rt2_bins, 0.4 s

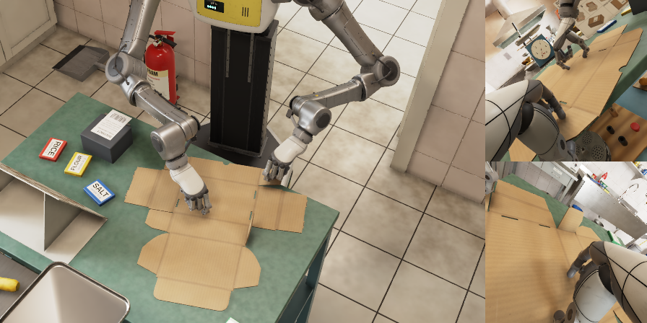R 686 81 832, 1 2 -100, 56 83 2, 38, tips 13 14 126, 16 88 129, 6 47 80, -11 44 71. L 509 279 832, 19 -10 -98, -87 44 -21, 23, tips 15 -23 122, 17 -78 123, 6 -47 80, -11 -43 71. Base. Camera 1778 466 2362, -64 -15 -75, -28 96 5

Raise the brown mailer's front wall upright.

0 128 128 128 128 128 128 147 128 128 128 128 128 128 128 128 128 128 128 128 126 87 128 128 128 135 201 128 128 128 128 128 128 128 128 128 128 128 128 128 128 128
